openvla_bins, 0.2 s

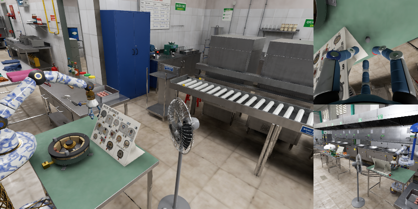R -503 94 1438, 3 92 40, 28 -39 88, 38, tips 0 -27 147, 23 14 147, -23 13 147. Base. Camera 880, 3 -90 -44

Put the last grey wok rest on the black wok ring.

132 156 145 128 128 128 68 128 128 128 128 128 128 128 128 128 128 128 128
